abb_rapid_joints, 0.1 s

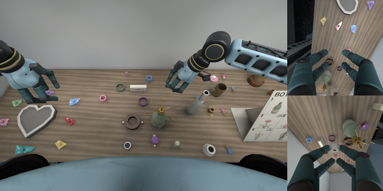R joints 80 59 -86 119 93 -68 -111, 421 -119 248, 4 39 -92, -98 18 3, 19, tips 18 -19 131, 19 17 131, -19 10 129, -19 -8 128. L joints 85 90 -72 134 99 -99 -122, 333 318 331, 0 -1 -100, 98 22 0, 34, tips 19 25 131, 19 -25 131, -19 -25 131, -19 25 131. Torso joints 782. Base. Head 0 60. Camera 119 0 685, 50 0 -87, 0 -100 0
T_ROB_R: MoveAbsJ [79.7,58.6,-85.8,119.0,92.8,-67.5,-110.9], vmax, fine, tool0;
T_ROB_R: g_MoveTo 19.4;
T_ROB_R: Set_thumb [18.4,-18.8,131.1];
T_ROB_R: Set_index [18.6,16.8,131.2];
T_ROB_R: Set_middle [-18.6,10.4,128.6];
T_ROB_R: Set_ring [-18.6,-8.4,128.4];
T_ROB_L: MoveAbsJ [85.3,90.1,-72.0,134.2,99.4,-99.0,-122.3], vmax, fine, tool0;
T_ROB_L: g_MoveTo 33.9;
T_ROB_L: Set_thumb [18.5,24.9,131.0];
T_ROB_L: Set_index [18.6,-25.2,131.2];
T_ROB_L: Set_middle [-18.6,-24.7,131.0];
T_ROB_L: Set_ring [-18.6,24.9,131.1];
Set_torso [782.1];
Set_base [0.0,0.0,0.0];
Set_head [0.1,60.2];

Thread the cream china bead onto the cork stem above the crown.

T_ROB_R: MoveAbsJ [79.0,58.0,-84.1,125.9,97.8,-68.2,-120.9], vmax, fine, tool0;
T_ROB_R: g_MoveTo 4.9;
T_ROB_R: Set_thumb [18.4,-13.1,129.3];
T_ROB_R: Set_index [18.6,7.6,128.4];
T_ROB_R: Set_middle [-18.6,10.2,128.6];
T_ROB_R: Set_ring [-18.6,-8.3,128.4];
T_ROB_L: MoveAbsJ [85.4,90.1,-72.0,134.3,99.4,-99.0,-122.2], vmax, fine, tool0;
T_ROB_L: Set_thumb [18.5,25.5,130.9];
T_ROB_L: Set_index [18.6,-24.6,131.1];
T_ROB_L: Set_middle [-18.6,-24.5,130.6];
T_ROB_L: Set_ring [-18.6,24.5,130.7];
Set_base [-0.1,0.0,0.0];
Set_head [0.1,60.1];
